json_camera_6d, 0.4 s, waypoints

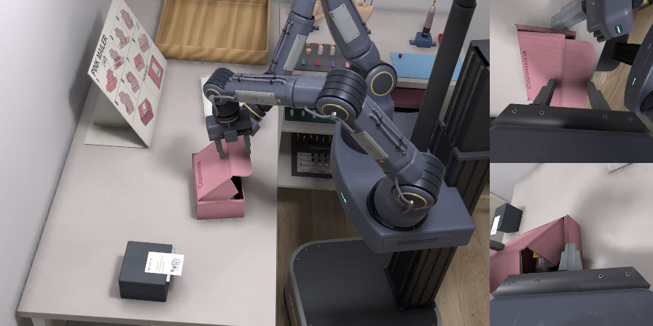R -64 -45 1909, -64 75 13, -14 -29 95, 0. L -26 -30 1780, 14 68 72, 98 -18 -1, 59. Base. Camera 1393, 5 -71 -71
{"right": {"position": [-0.064, -0.045, 1.909], "rotation": [-0.752, -0.590, -0.295, -0.144, -0.290, 0.946], "gripper": 0.000}, "left": {"position": [-0.026, -0.030, 1.780], "rotation": [-0.120, -0.706, 0.698, 0.983, -0.181, -0.014], "gripper": 0.059}, "base": [0.000, 0.000, 0.000]}

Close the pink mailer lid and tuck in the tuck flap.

{"right": {"position": [-0.064, -0.039, 1.917], "rotation": [-0.763, -0.575, -0.296, -0.132, -0.310, 0.942], "gripper": 0.000}, "left": {"position": [-0.017, -0.018, 1.793], "rotation": [-0.119, -0.706, 0.698, 0.989, -0.019, 0.149], "gripper": 0.056}, "base": [0.000, 0.000, 0.000]}
